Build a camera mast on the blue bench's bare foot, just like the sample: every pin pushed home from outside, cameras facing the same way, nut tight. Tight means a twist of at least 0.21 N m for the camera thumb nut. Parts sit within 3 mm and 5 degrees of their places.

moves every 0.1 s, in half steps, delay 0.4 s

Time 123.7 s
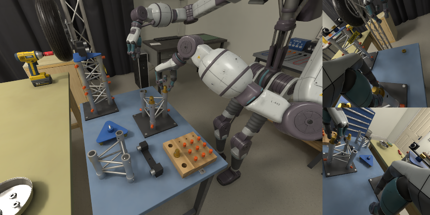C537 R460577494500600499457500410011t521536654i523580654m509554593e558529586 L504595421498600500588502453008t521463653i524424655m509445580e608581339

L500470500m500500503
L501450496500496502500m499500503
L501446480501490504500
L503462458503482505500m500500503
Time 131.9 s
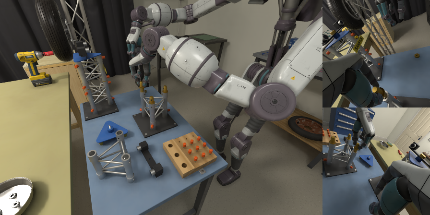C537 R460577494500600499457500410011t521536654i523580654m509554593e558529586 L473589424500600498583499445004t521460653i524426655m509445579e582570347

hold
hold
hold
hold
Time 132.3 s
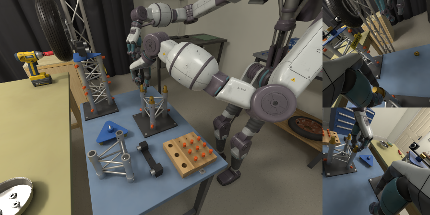C537 R460577494500600499457500410011t521536654i523580654m509554593e558529586 L474593424500600498584499445004t521460653i524425655m509445579e583571348

Lt503488497m500499500
hold
hold
hold
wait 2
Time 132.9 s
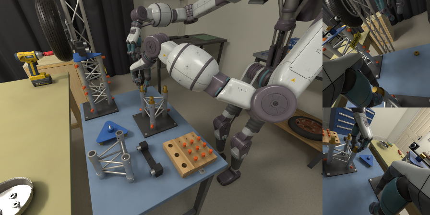C537 R460577494500600499457500410011t521536654i523580654m509554593e558529586 L474594424500600498584499445004t521460653i524425655m509445579e584572348

L500502500t501491497i501510497
Lt501496499i501504499
Lt500501500i500499500
hold
Lt500501500
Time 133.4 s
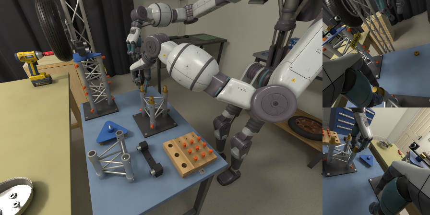C537 R460577494500600499457500410011t521536654i523580654m509554593e558529586 L474594424500600498584499445005t522460653i524425655m509444579e584572348

L500500500t500501500i500499500
Lt500503500i499498500
Lt500505500i499496500
Lt500504500
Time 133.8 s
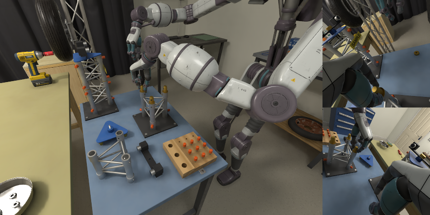C537 R460577494500600499457500410011t521536654i523580654m509554593e558529586 L474594424500600498584499445007t521461653i524423655m509444579e584572348

Lt501501500m500502504
L500498500t500499500m500501504
L500476500m500501509
L502452498498500500500m500499506
L511444492494494501500m500500504
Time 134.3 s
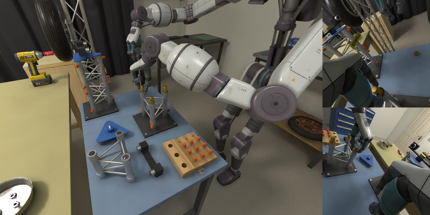C537 R460577494500600499457500410011t521536654i523580654m509554593e558529586 L474594424500600498584499445013t521466653i523420655m509444579e584572348

L527454480488486502500m500500503
L553480462481482503500m500500503
L573506449477480504500
L584526443477480504500m500500503
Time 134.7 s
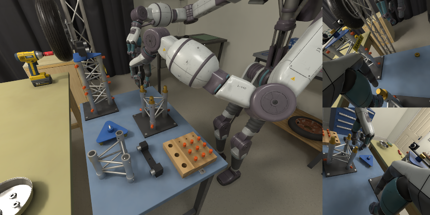C537 R460577494500600499457499410011t521536654i523580654m509554593e558529586 L475586423500600496585498447012t521465653i523419655m509445587e582569346

L584532441477482504500
L584538443479484505500m500500502
L582542444479486505500
L584546445479486505500m500500501e572510457
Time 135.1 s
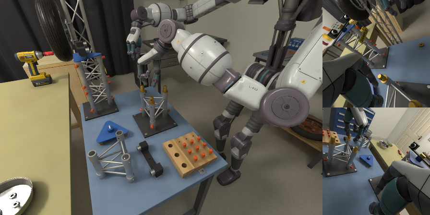C537 R460578494500600499457499410011t521536654i523580654m509554593e558529586 L486585414498598483591495459012t521464653i523419655m509445590e587571341

L582546444479486507500e573506459
L582546444477486506500e577506464
L580546444477488506500e576504468
L578550444477488506500e576500468
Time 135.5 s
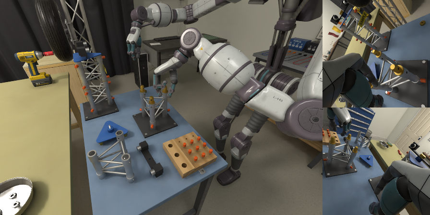C537 R460577494500600499457499410011t521536654i523580654m509554593e558529586 L505593401496595468595494471012t521464653i523419655m509446592e603575332

L576552441475488506500
L572554441472490508500
L568560442474490508500
L555564448475492506500
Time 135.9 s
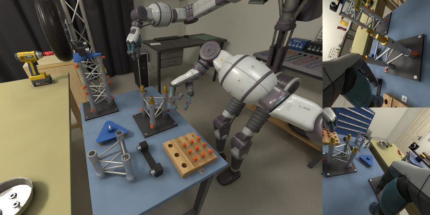C537 R460578494500600499457499410011t521536654i523580654m509554593e558529586 L524604386495587451598496483012t521464653i523419655m509446593e625576321

L539566458477494504500e538498492
L522564477485496504500e520502499
L507556493494498501500
L502546498
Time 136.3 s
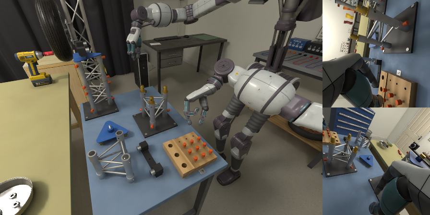C537 R460577494500600499457499410011t521536654i523580654m509554593e558529586 L537615374494577437599499490012t521464653i523419655m509446593e637575317

L502536500
L502522500
hold
hold
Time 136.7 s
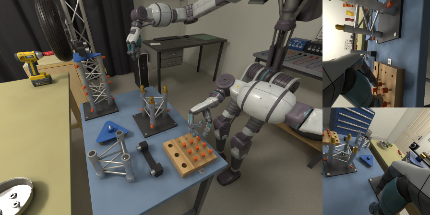C537 R460577494500600499457500410011t521536654i523580654m509554593e558529586 L541629369495571430600500493012t521464653i523419655m509446593e644576317

hold
L498498500498500500500t500498500i501504500
Lt500495500i501507500
Lt500495500i501507500
Lt500495500i501507500
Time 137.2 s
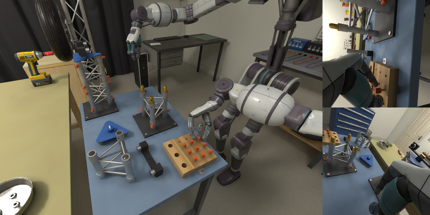C537 R460577494500600499457500410011t521536654i523580654m509554593e558529586 L542631369495571430600500493012t521464653i523419655m509446593e644577318

Lt500496500i501507500
Lt500496500i501507500
Lt500498499i500504498
Lt501494498i501507497m500500497
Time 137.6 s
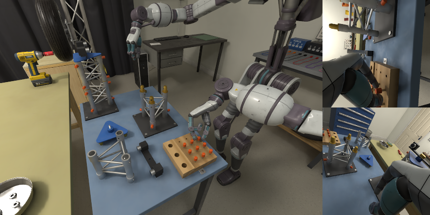C537 R460577494500600499457500410011t521536654i523580654m509554593e558529586 L541631369495571429600500493005t521461653i524425656m509446593e644577318

Lt501490497i502510496m500501496
L500496498i501509497
L500478500t501489497i501510497m500500496
L500456500502500500500t501490497m500500496
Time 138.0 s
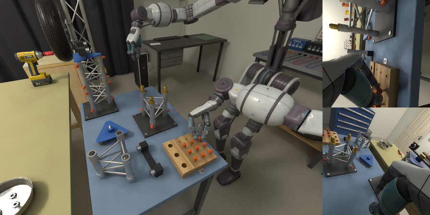C537 R460577494500600499457500410011t521536654i523580654m509554593e558529586 L541631369495571429600500493002t521459654i524429656m509446593e644577318

L500446500504498501500m500500496e492488487
L500448500506498499500m500500496e490488486
L496456499516494499500e496492489
L496468497527488496500m500500496e504492490
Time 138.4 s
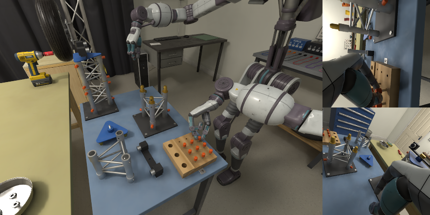C537 R460577494500600499457500410011t521536654i523580654m509554593e558529586 L541629369495571429600500492000t521458653i524429655m509446589e644577318

L492476499531488495500e506492491
L490480500533488495500m500499497e506494491
L488488500535488496500e505496493
L484488501535488496500e503494492
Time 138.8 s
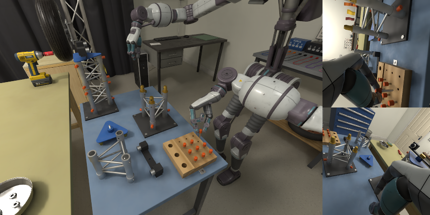C537 R460578494500600499457500410011t521536654i523580654m509554593e558529586 L541618369496576435600500495000t521458653i524429655m509446583e643574315

L477490502535490494500t502491498m500499498
L473494502535490494500
L470496499533492493500
L466498499535492494500
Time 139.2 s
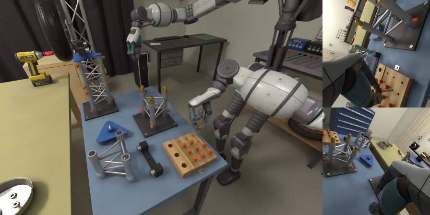C537 R460578494501600499457500410011t521536654i523580654m509554593e558529586 L540615370504589455600497503000t521458653i524429655m509445580e644573313

L460498500535492496500
L454498499535494496500
L448496498535494494500
L442496497537494494500
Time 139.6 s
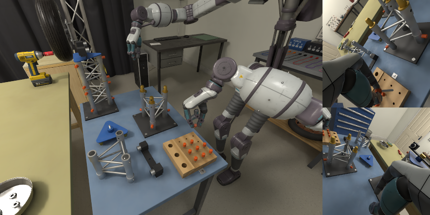C537 R460577494500600499457500410011t521536654i523580654m509554593e558529586 L533613372513598484599489509001t521458653i524429655m509444578e643572312

L434496495537496496500
L430494493535496497500
L423492488535496497500
L419492487537496498500
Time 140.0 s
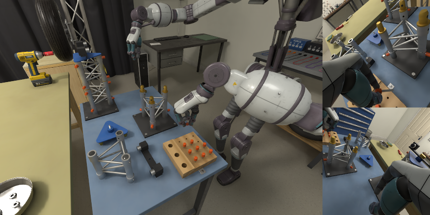C537 R460577494500600499457500410011t521536654i523580654m509554593e558529586 L523613373518598511598481510001t521458653i524429655m509444578e638573313

L415488486537498498500
L417484487536498500500
L421480485534498501500
L433482491532498501500
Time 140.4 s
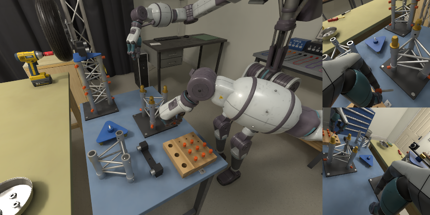C537 R460577494500600499457500410011t521536654i523580654m509554593e558529586 L509611372520592534597476507001t521458653i524429655m509444578e631573316

L456486507526498502500t503490497
L478492523520498503500
L493496531
L501498531
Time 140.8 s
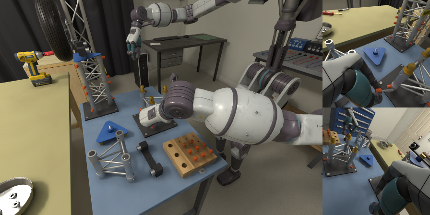C537 R460577494500600499457500410011t521536654i523580654m509554593e558529586 L491607370521579558596474501001t521458653i524429655m509444578e618573321

L503500519500498500500
hold
hold
hold
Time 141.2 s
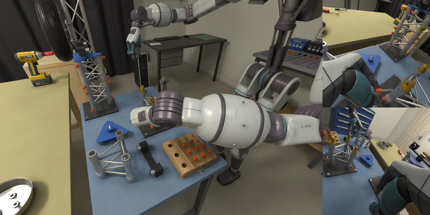C537 R460577494500600499457500410011t521536654i523580654m509554593e558529586 L485604376519569570597475498001t521458653i524429655m509444578e613575326

L500498502500504500500
L497496504500506500500
L495498505
L497502506
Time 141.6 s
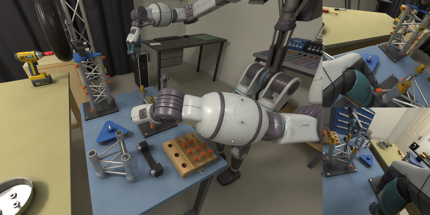C537 R460577494500600499457500410011t521536654i523580654m509554593e558529586 L485604377519569570597475499001t521458653i524429655m509444578e613576326

L499504504
L499504504
L501502506
L501498506
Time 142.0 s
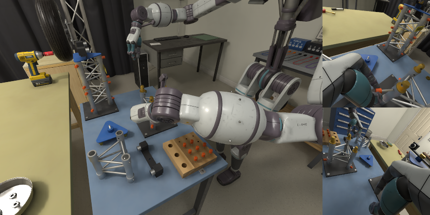C537 R460577494500600499457500410011t521536654i523580654m509554593e558529586 L485604378521569569597474496001t521458653i524429655m509444578e612575326

hold
hold
hold
L502500514
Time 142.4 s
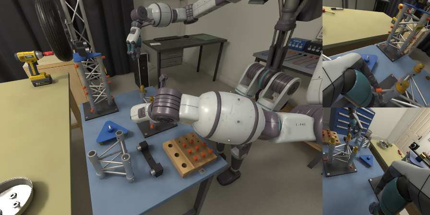C537 R460577494500600499457500410011t521536654i523580654m509554593e558529586 L485604379521569569597475496001t521458653i524429655m509444578e612576327

L502500527
L503500535
L504500537
L503500531
L503500519
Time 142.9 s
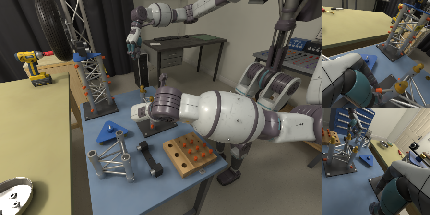C537 R460577494500600499457500410011t521536654i523580654m509554593e558529586 L485604380521569569597475496001t521458653i524429655m509444578e612576327

L501500508
hold
hold
hold
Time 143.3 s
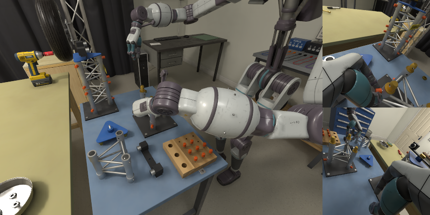C537 R460577494500600499457500410011t521536654i523580654m509554593e558529586 L485604388521569569597474496001t521458653i524429655m509444578e611578330

hold
hold
L500500502
hold
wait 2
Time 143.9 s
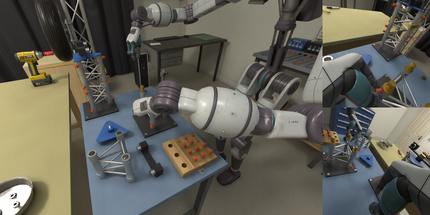C537 R460577494500600499457500410011t521536654i523580654m509554593e558529586 L485604389521569569597475496001t521458653i524429655m509444578e611578330

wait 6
Lt504491498
hold
hold
hold
Lt502494498i501506498
Lt500499500i500501500
Lt500501500i500499500
hold
Lt500501500i500499500
Li500499500
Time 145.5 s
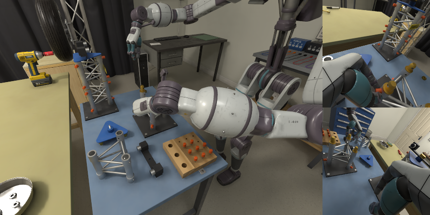C537 R460577494500600499457500410011t521536654i523580654m509554593e558529586 L485604389521569569597475496001t521458653i524429655m509444578e611578330

Lt500504500i499496500
Lt501507500i499491499m500500502
Lt500506500i499493499m500501509
Lt500502500m500501507
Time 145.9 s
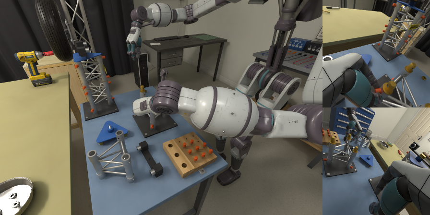C537 R460577494500600499457500410011t521536654i523580654m509554593e558529586 L485604389521569569597475496004t521460653i524427656m509444578e611578330

Lt500499500i500499500m500501510
hold
L500500490m500500506
L497500467
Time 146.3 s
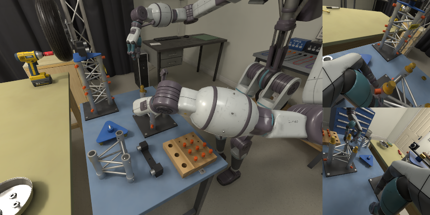C537 R460577494500600499457500410011t521536654i523580654m509554593e558529586 L485604389521569569597475496012t521466653i523420655m509445581e611578330

L495500455496502501500
L494502463484504501500
L493504481471504503500
L493506495465506506500
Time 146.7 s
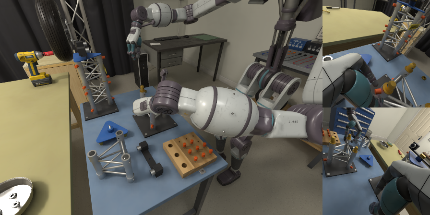C537 R460577494500600499457500410011t521536654i523580654m509554593e558529586 L485604388521569569597475496012t521465653i523419655m509446591e611578330

L499510504465508506500
L507510505465508506500
L516510501464506508500e501488482
L523510498464506508500
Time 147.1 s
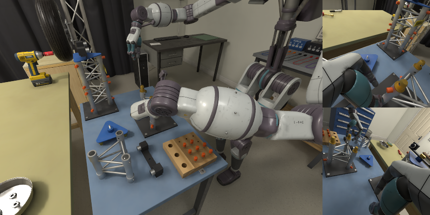C537 R460577494500600499457500410011t521536654i523580654m509554593e558529586 L484605380521577560597476497012t521465653i523419655m509446592e610574326

L529512497466508509500
L533510495466510509500
L538510492464508508500
L542510491466508511500
